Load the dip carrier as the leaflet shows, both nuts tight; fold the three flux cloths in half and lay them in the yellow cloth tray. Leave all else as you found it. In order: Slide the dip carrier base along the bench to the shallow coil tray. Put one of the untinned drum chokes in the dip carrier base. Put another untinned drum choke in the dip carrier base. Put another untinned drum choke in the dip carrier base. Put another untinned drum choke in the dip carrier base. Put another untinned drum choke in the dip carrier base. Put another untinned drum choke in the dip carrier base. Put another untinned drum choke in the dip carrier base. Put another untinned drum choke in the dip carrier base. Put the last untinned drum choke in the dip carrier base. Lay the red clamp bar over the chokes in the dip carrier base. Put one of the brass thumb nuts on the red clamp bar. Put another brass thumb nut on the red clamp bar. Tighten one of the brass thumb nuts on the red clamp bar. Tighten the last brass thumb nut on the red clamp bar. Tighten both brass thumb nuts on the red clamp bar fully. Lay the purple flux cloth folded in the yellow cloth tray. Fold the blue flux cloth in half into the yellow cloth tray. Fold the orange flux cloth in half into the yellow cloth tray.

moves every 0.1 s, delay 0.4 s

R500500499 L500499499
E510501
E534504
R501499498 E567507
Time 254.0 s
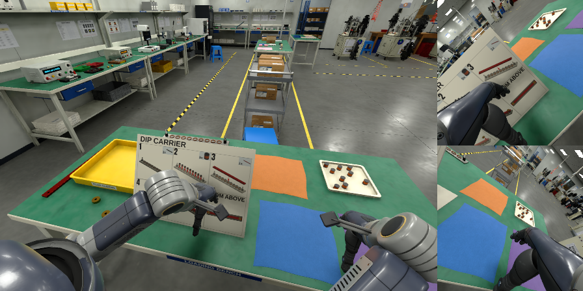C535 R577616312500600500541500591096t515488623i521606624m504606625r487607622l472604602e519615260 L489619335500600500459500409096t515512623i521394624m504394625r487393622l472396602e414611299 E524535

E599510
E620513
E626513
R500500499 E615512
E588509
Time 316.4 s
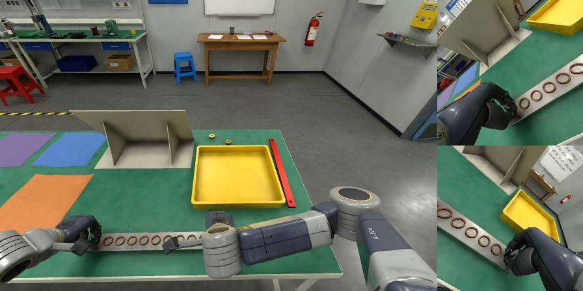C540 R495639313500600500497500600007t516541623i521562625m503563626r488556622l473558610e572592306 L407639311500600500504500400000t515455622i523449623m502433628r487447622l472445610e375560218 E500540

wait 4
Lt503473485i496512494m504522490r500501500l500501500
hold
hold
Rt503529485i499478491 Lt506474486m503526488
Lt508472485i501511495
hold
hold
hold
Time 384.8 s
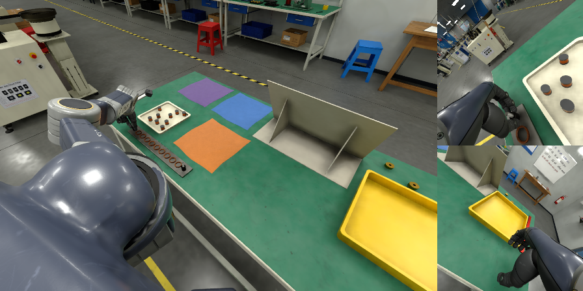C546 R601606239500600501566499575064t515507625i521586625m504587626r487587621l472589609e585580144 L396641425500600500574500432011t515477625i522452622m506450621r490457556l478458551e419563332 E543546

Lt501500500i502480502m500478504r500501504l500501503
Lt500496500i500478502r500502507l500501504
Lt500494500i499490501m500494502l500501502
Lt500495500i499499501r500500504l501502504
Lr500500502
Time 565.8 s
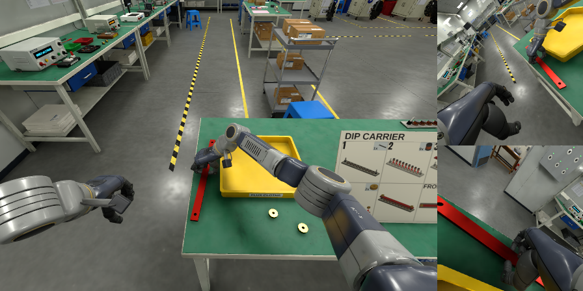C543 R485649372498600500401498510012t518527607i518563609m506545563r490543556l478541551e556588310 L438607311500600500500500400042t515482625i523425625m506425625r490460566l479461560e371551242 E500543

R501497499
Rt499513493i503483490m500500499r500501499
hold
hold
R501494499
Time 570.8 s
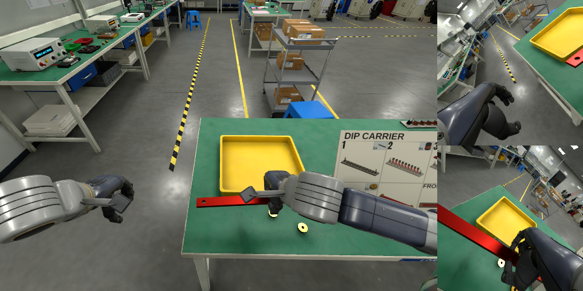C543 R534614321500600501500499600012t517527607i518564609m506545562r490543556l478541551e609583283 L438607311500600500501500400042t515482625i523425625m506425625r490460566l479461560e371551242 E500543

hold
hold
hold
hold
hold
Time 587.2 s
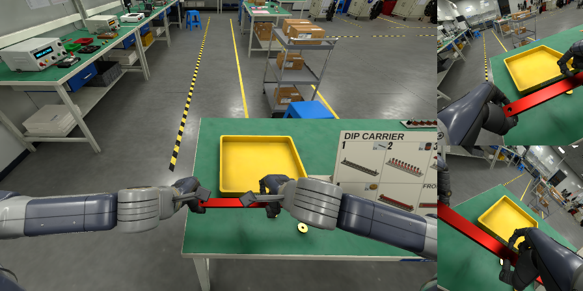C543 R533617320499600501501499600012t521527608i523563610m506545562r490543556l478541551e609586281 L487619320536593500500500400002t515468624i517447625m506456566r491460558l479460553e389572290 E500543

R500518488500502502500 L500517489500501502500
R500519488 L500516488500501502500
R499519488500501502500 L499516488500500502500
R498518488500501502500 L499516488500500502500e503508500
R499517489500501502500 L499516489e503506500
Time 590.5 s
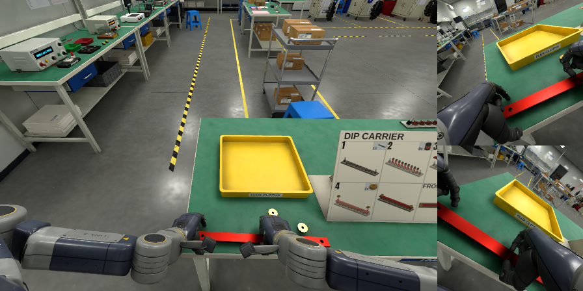C543 R532648308492600501503499600012t520527608i517563609m506545562r490543556l478541551e613596263 L486646309530595499497500400042t515492624i515414625m507457573r490460563l479462557e392587286 E500543

R500500499
R500502499500500498500
R499503499500500497500t497513492
R499503499501499497500
R499503499501499498500
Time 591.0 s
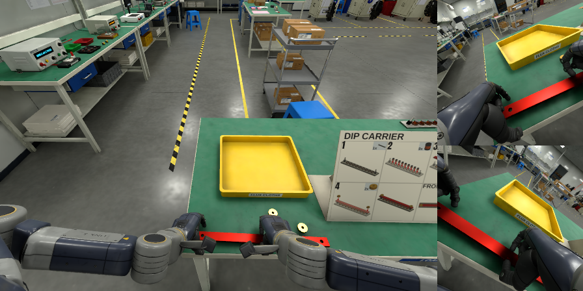C543 R532648308492600501503499600012t520527608i517563609m506545562r490543556l478541551e613596263 L486646309530595499497500400042t515492624i515414625m507456574r490460566l479461559e392587286 E500543

R500503499500500498500
R500503499500500497500 L500498499500500503500
R499503499500500497500 L501495499500500506500
R499503499 L501493500500499507500
L501494500500499508500
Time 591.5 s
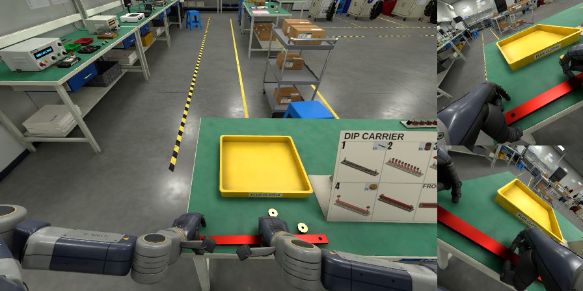C543 R532650308496600502502498600012t519527608i517564609m506545562r490543556l478541551e611597265 L486646309530595499497500400042t515492624i515414625m507456574r490460566l479461559e392587286 E500543

L501494499501500508500
L501493499501500508500
L501493499500500508500
R500502498 L502494499500500508500e518497516
L501494500500500508500
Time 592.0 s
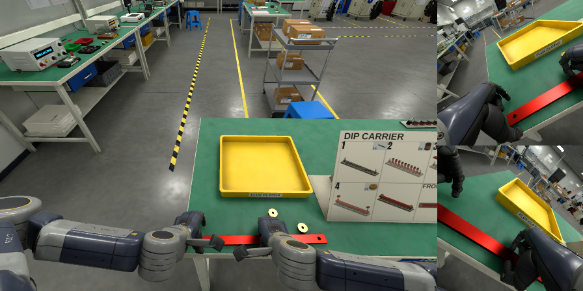C543 R532650308500600502502498600012t518527607i518564609m506545562r490543556l478541551e610598267 L486644309520598499498500400042t515492624i515414625m507456574r490460566l479461559e398587292 E500543

L501494500500499508500
L501496499500499506500
Rt498513492
L500499499
hold
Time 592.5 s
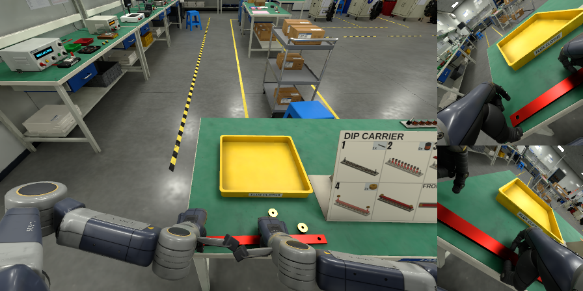C543 R532650308500600502502498600012t518527607i518564608m506545562r490543556l478541551e609599267 L486640309505600500498500400042t515492624i515414625m507456574r490460566l479461559e407587300 E500543

hold
Lt500501501i500498501
Lt500506501i500493501
Lt500513500i500486500
Lt500516498i500484498
Lt501514498i501488498
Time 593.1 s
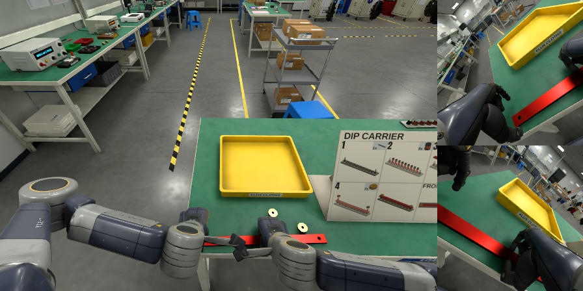C543 R532650308500600502502498600012t518527607i518564608m506545562r490543556l478541551e609599267 L486639309500600500499500400042t515492624i515414625m507456574r490460566l479461559e411587302 E500543

hold
hold
hold
R500499499500500500500
hold
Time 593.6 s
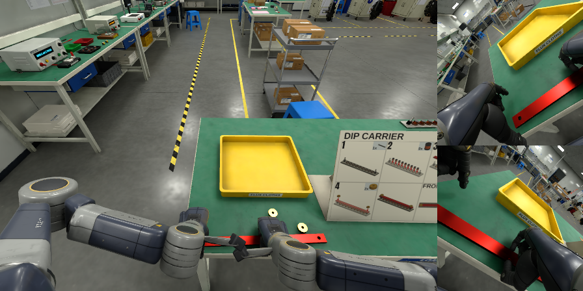C543 R532650308500600502502498600012t518527607i518564608m506545562r490543556l478541551e609599267 L486639309500600500499500400070t515511623i515395624m507456574r490460566l479461559e411587302 E500543

Rt497513492i503483491
hold
hold
R500499499
hold
hold
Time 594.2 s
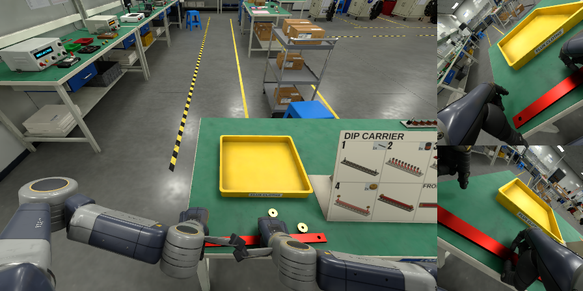C543 R532650308500600502502498600012t517528607i517564609m506545562r490543556l478541551e609598267 L486639309500600500499500400072t516513623i516396624m507456574r490460566l479461559e411587302 E500543

hold
R499500499t499508496i502489495 Lt499493501i499507501
R499502499t500501499i500498499 Lt499488501i499512501
R500503499t500499500i500501500 Lt500486501i500512500
Rt500497500i500503500 Lt500488497
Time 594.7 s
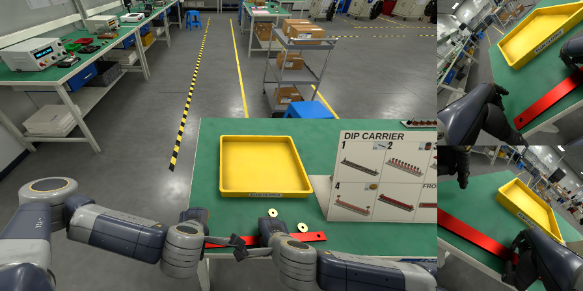C543 R532650308500600502502498600012t516528607i517564609m506545562r490543556l478541551e610598267 L486639309500600500499500400072t516513623i516396624m507456574r490460566l479461559e411587302 E500543

Rt500495501i500504500 Lt500489491i500508489
Rt500494500i499508500m500500502r500499501l500499501 Lt501487483i501512482
Rt499492500i498511499m500499506r500499502l501498503 Li501510484
Rt499492500m500498507r500498506l501498505 Lt500492493i500505495
Rt499494499i499506499m500499507r500499504 Lt499497499i499501501m500500499r500500499
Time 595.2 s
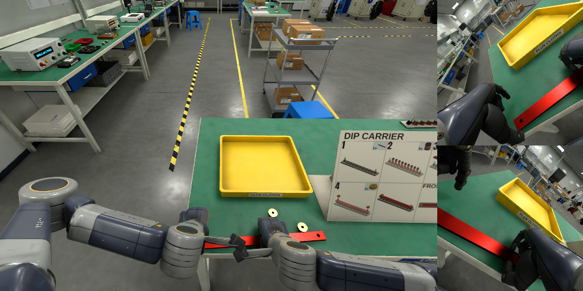C543 R532651308499600502502498600014t516526607i517565609m506545562r490543556l478541551e610599267 L486639309500600500499500400049t515497624i515410625m507456574r490460566l479461559e411587302 E500543

Rt500497499i500499499m500500506r500499507 Lt500497499i500503499m499500500r500500501
Rt501498499i500497500r500499505l500500502 Li501502497
Rt502499499r500499503 Lt501498498m500500501
Rm500500501r500500502l500500502 Lt500500499i500501499r500500499
R499500499t502499499i500499500 Lt500498499i500504499m500500499l500500499
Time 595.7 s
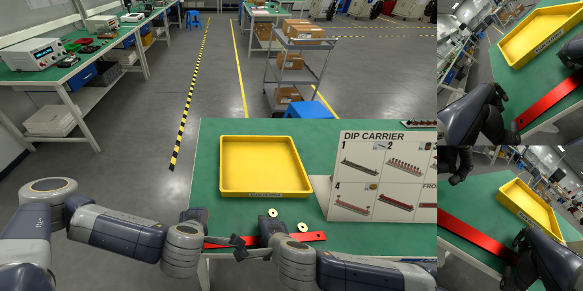C543 R532651308500600502502498600028t515517607i516577608m506543570r490541561l479539555e610598267 L486639309500600500499500400028t516483608i516423610m507456574r490460566l479461559e411587302 E500543

Rt502499499l500500502 Lt500501500i500500501m500500499l500500501
Rt502500499 Lt500497500i500502500l500500499
Lt500500501i500499500m500500501r500500501l500500501
Lt500499500
Lt500501500
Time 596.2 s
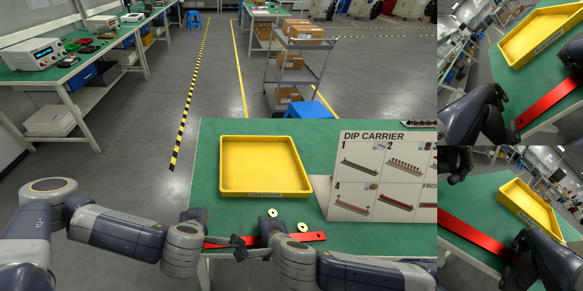C543 R532651308500600502502498600027t517517606i516574608m506543574r490540566l478539558e610598267 L486639309500600500499500400023t516480606i517427607m506456574r490460566l479461559e411587302 E500543

Rt500499499
R501499499t499499500
R505499499499499499500
R510499499t499501500
R515498500499499500500t499502500
R520497500499498500500
R524495500499498500500t499502500
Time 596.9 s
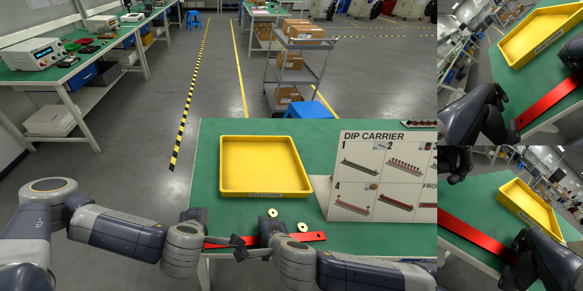C543 R532651308500600502502498600026t518518606i516574608m506543574r490541566l478539559e610598266 L486639309500600500499500400023t516480607i517426607m506456575r490460566l478461560e411587302 E500543

R526492500
R526489500500499500500e517466481 L499501499
R526487500 L499502498
R526489500 L499502498
R526492499 L498503498
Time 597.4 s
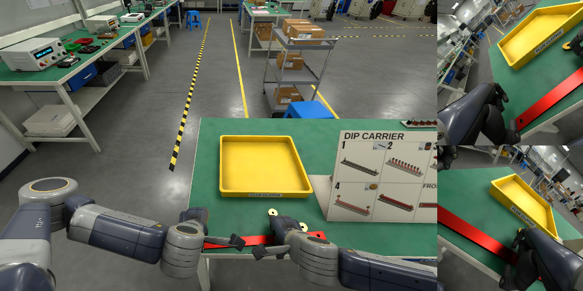C543 R543649308500600500499500600024t516520606i516574608m506543574r490541566l478539559e617589260 L486639309500600500499500400023t516480607i517426607m506456575r490460566l478461560e410587302 E500543

R527496499 L498504497501499500500
R528499499 L498505497
R529501500 L498505497
R527500500e501474484 L498504497500499499500
R524500500e500477488 L499504497
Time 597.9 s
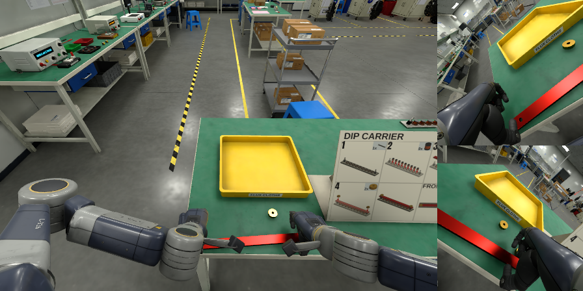C543 R558644308500600500498500600023t516520606i516574608m506543574r490541566l478539559e625571248 L486641308500600500499500400023t516480607i517426607m506456575r490460566l478461560e410587302 E500543

R519500499e499483491 L499503498
R513500499 L498502499
R508499499 L498501499
hold
hold
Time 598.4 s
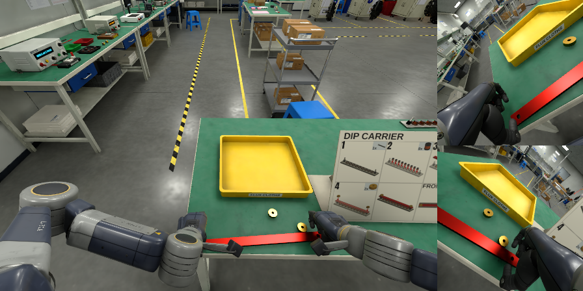C543 R572645308500600500498500600023t516520606i516574608m506543574r490541566l478539559e626557237 L485644307500600500501500400023t516480607i517426607m506456575r490460566l478461560e410589301 E500543

L500500499
hold
hold
hold
hold
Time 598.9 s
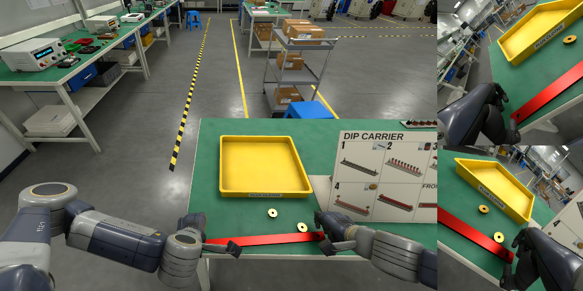C543 R576645308500600500498500600023t516520606i516574608m506543574r490541566l478539559e625554235 L485644307500600500501500400023t516480607i517426607m506456575r490460566l478461560e409589300 E500543

hold
R499500500 L499500499500499500500
R500500500 L499500498
R501501500501499500500 L499501497501499500500
R501501501501498500500 L499502497501498500500
R501501502501498500500 L500502497501498500500
R502502502501498500500 L500503496502497500500
R502504501501498500500 L499504496502497500500
R501504500 L499504497
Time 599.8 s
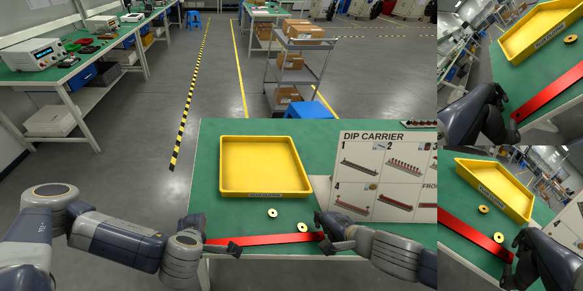C543 R576645309500600500498500600023t516520606i516574608m506543574r490541566l478539559e625554235 L485645306500600501502501400023t516480607i517426607m506456575r490460566l478461560e410590300 E500543

R500504500 L499505498
R499504500 L499506499
R499504499 L499505500
R500505499 L500505499
R500505499 L500505499
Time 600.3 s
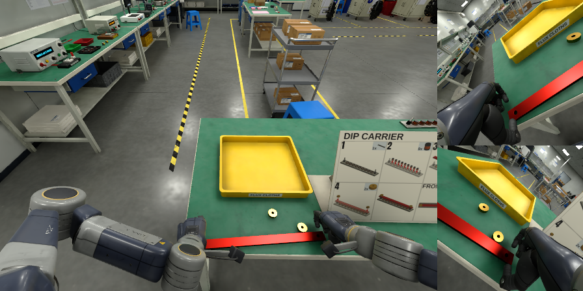C543 R577647310500600501494499600023t516520606i516574608m506543574r490541566l478539559e625555235 L485646305500600503506503400023t516480607i517426607m506456575r490460566l478461560e412593300 E500543

R499504499 L499505499
R499503499 L499504499
hold
hold
L499500500
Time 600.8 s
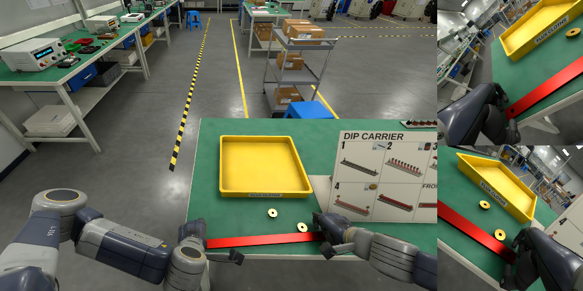C543 R577650310500600501494499600023t516520606i516574608m506543574r490541566l478539559e625558234 L485650305500600503506503400023t516480607i517426607m506456575r490460566l478461560e412594300 E500543

hold
hold
R499501499500499501500 L500501499
R500502499 L500503499499500501500
R500500500 L499503499
L499502500500500500500
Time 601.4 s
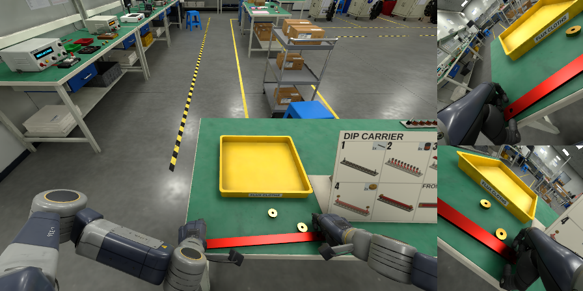C543 R577651310500600501494499600023t516520606i516574608m506543574r490541566l478539559e625560234 L485651305500600503506503400023t516480607i517426607m506456575r490460566l478461560e412594299 E500543

R499500499 Li500500501
L499501500t501500501
hold
R499501500
L499501499
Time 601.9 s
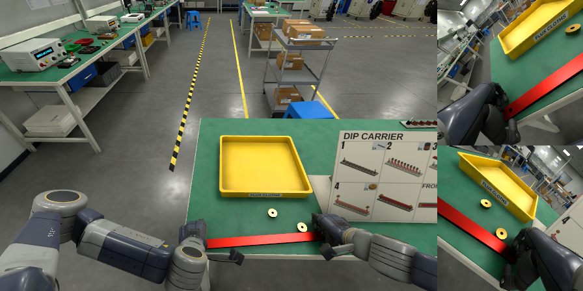C543 R577651310499600501493499600023t516520606i516574608m506543574r490541566l478539559e625559234 L485652305499600502506502400023t516480606i517426607m506456575r490460566l478461560e412594299 E500543

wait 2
Rt501504500i501495500 Lt501495500i500505500
hold
R499501499500501499500
Rt501504500i500496500 Li501505500
R499500500i500496501 Lt500497500i500505500
Ri500501500
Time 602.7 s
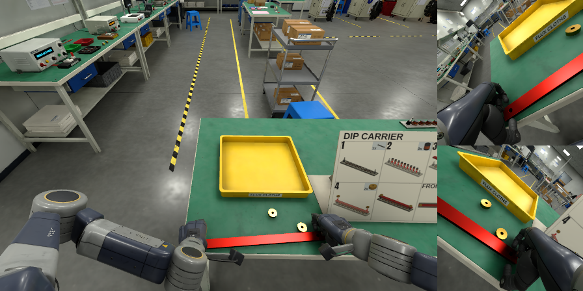C543 R577652310499600501493499600021t516521606i517571607m506543574r490541566l478539559e625560235 L485651305499600502506502400021t516479606i517429608m506456575r490460566l478461560e412594300 E500543

Rt501503500i500502500 Lt501496500i501505500
Rt500503500 Lt501496500i501505500
Rt500503501 Lt500501500i500501500
R500501499t500503500 Lt500499499i500502499m500500499r500500499l500500499
Rt500504500 Lt500496498i500504497m500500497r500500497l501500497
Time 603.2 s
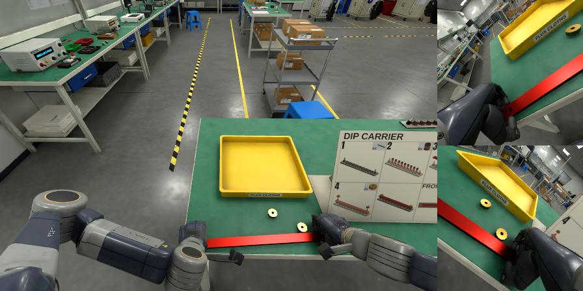C543 R577652310500600501494499600015t517526606i517567607m506543574r490541566l478539559e625560235 L485651305499600502506502400014t517475606i517435608m506456574r490460566l478461560e412594299 E500543

R500501500 Lt501493498i501506497
Lm500500497r500500497l501499497
Li501508497m500500497r500500497l501500497
R500500500 Lm500500497r500500497
Rt500498500 Lm500500497r500500497l500500498
Rt500500499i500497499m500500499r500500499l501500499
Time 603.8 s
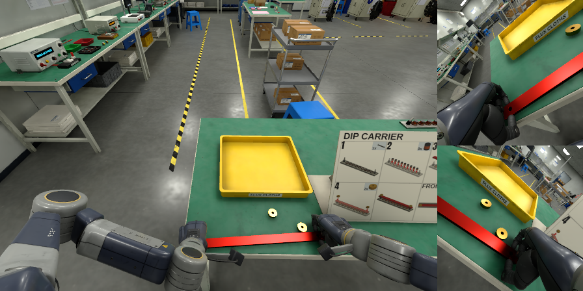C543 R577652310500600501494499600012t517529606i517569607m506543574r490541566l478539559e625560234 L485651305499600502506502400012t517473606i518436607m506456572r490460564l479461557e412594300 E500543

Rt501503498i501495498m500500497r500500497l501500497 Lt500495498m500500497r500499497l500500498
Rt501505498i501494498
Rm500500497r500500497l501500497 Lm500500497r500499498l500499498
R499498499t500506499i500495499m500500497r500500497l501501498 L499500500
R499497499m500500497l501501498 L499498500m500499498r499499498
R499495500i501494498m500500497r500500497l500500498 L499496500
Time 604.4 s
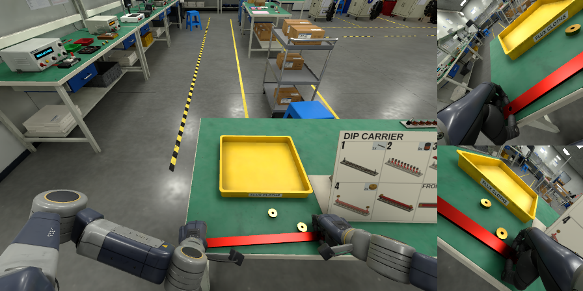C543 R577652310500600501494499600011t517530605i518567606m506543572r490541564l479539558e625560234 L485651305499600502506502400011t517472606i518435608m506456566r490459559l479460553e412594299 E500543

R499493499t501506497m500500497r500500497l500500498 L499494499m500499499r499499499l500499499
R499492499 L499492499
R500491499m500500497r500501497l500501498 L499491499
R499490499 L500491499
R499490499 L500491499
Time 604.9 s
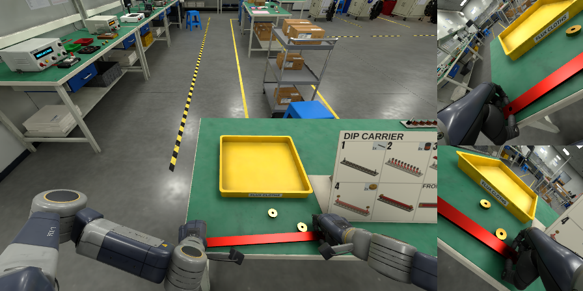C543 R577650310500600501494499600010t517530606i517567607m506543567r491540560l479540554e625559234 L485650305499600502506502400012t517472607i518436608m506455563r490458556l478459552e412594299 E500543

R499492499m500501498r499501499l500501499 L499492499
R499494499 L499494499
R499495499 L499496499
R499496499m500501500r500501499 L499497499
L500497499
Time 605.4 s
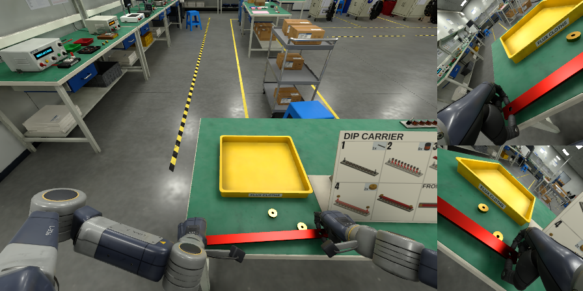C543 R577646310500600501494499600010t518530606i518567607m506544564r491541557l479541552e625555234 L485646305499600502506502400012t517472607i517436608m506455563r490458556l478458551e412593300 E500543

hold
hold
R499498499
R499496499t500509497i501491497 L499497499t501492496i502511495r500499500
R499493499t500509496 L499494499
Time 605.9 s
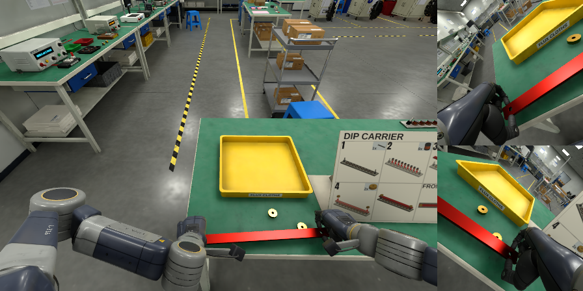C543 R577644310500600501494499600011t518530606i517567607m506545563r490542556l478541551e625552234 L485644305499600502506502400012t517472607i517435608m506455563r490458556l478458551e412593300 E500543

R499489499 L499490500
R499487499t501510496i502490496 L499487500
R497485498 L497484500e498493504
R494483498499501500500 L494483500501501500500
R489484498 L489485501
R484487498 L484488501
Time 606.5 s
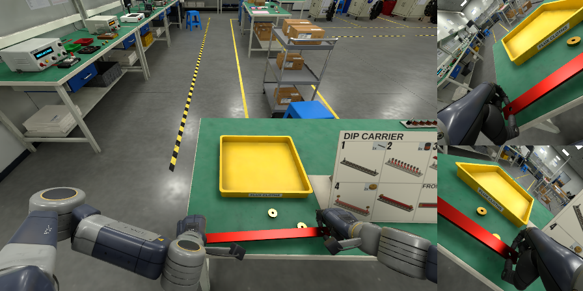C543 R577642310500600501494499600011t517530606i517567607m506545563r490543556l478541551e625549234 L485642305500600502506502400012t517472607i518436608m506455563r490457556l478458551e412593300 E500543

R482489498e499500512 L482489501500501500500
R482489499501501500500e500500513 L482489501
R483489499e500499513 L483489501
R483488499500501500500e500501514 L483489501
R483489498e500501515 L482489501500501500500
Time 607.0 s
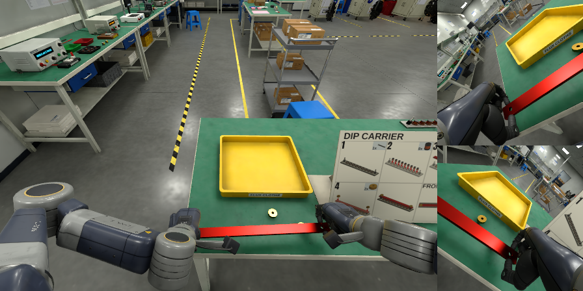C543 R573634309500600500495500600011t518530607i518567608m506545563r490543556l478541551e624542237 L480634306499600503505503400012t517472607i518436608m506455563r490457556l478458551e407588300 E500543

R483489498 L482489501
R483489499 L482489501e478485483
R483489499500501500500 L482489501e478485481
R483489498 L483489501500501500500e478486478
R484489499500501500500 L483489501e480486477
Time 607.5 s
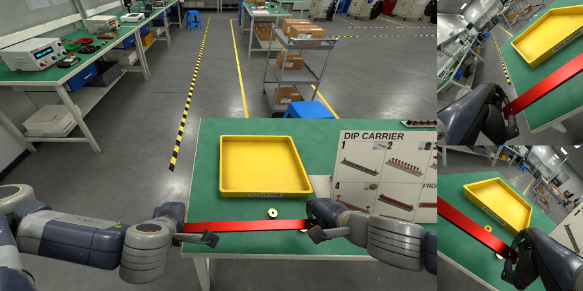C543 R563628309500600501497499600011t518530607i518567608m506545563r490543556l478541551e624542244 L471628307499600503504503400012t517472607i518436608m506455563r490457556l478458551e395581293 E500543

R485490499 L485490501e482487479
R488492499 L488492501
R491494499 L491494500
R494496499 L494496500
R497497498 L497497500
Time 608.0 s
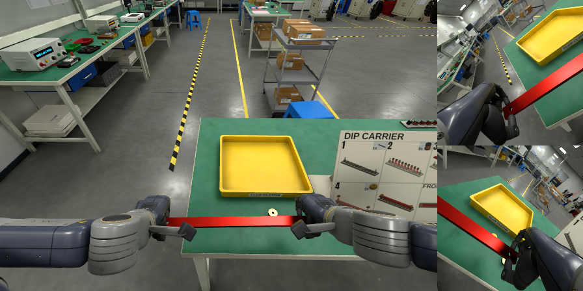C543 R554622309500600501498499600011t518530607i518567608m506545563r490543556l478541551e623542254 L462622308500600503502503400012t517472607i518436608m506455563r490457556l478458551e384573282 E500543

hold
R500499499
hold
hold
hold
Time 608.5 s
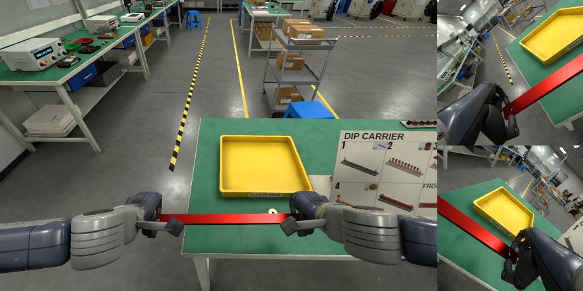C543 R550619309500600501499499600011t518530607i518567608m506545563r490543556l478541551e622542261 L457620309500600503502503400012t517472607i518436608m506455563r490457556l478458551e379570275 E500543

hold
R501500499
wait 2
L499500499500500500500
R500499499
Re500505500 L499499499
Re503514497
Re505522495
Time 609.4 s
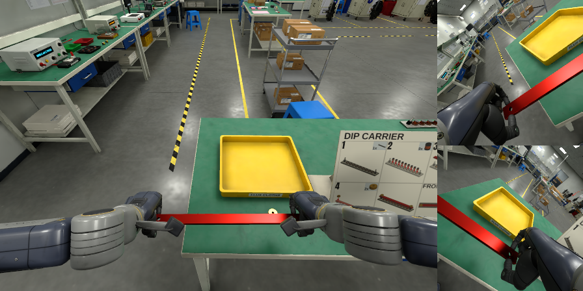C543 R550620309500600501498499600011t518530607i518567608m506545563r490543556l478541551e622542260 L458619309500600503502503400012t517472607i518436608m506455563r490457556l478458551e379570275 E500543

Re504520495
hold
hold
hold
B500499500
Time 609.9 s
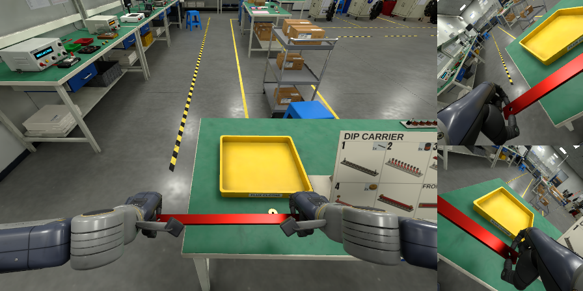C543 R550620309500600501498499600011t518530607i518567608m506545563r490543556l478541551e623548259 L457620309500600503502503400012t517472607i518436608m506455563r490457556l478458551e379570275 E500543

B500497500
B500493500
Lt499491496 B500488500
B500483500
B500479500
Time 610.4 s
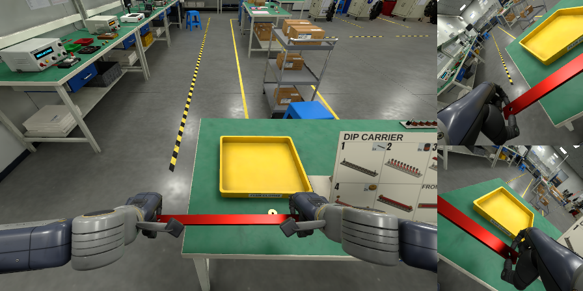C543 R550620309500600501499499600011t518530607i518567608m506545563r490543556l478541551e624551258 L457620309500600503502503400012t517472607i518436608m506455563r490457556l478458551e379571275 E500543

B500475500
B500472500
B499468499
B499464499
B500460500
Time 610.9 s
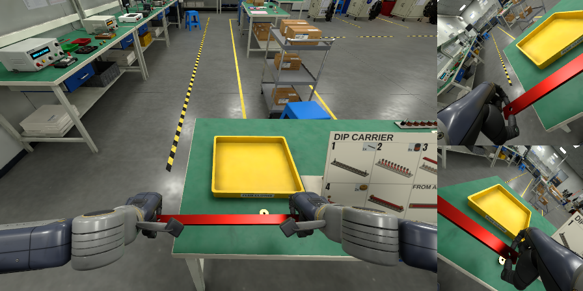C543 R550620309500600501498499600011t518530607i518567608m506545563r490543556l478541551e623551259 L457620309500600503502503400012t517472607i518436608m506455563r490457556l478458551e378571275 E500543

B500457500
B499453500
B499450500
B500447500
B500445499
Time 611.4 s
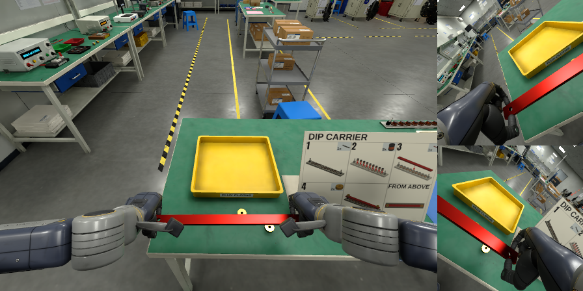C543 R550620309500600501498499600011t518530607i518567608m506545563r490543556l478541551e622551259 L458620309500600503502503400012t517472607i518436608m506455563r490457556l478458551e377571275 E500543

B499442499
B499439499
B499437500
B500435500
B500433500
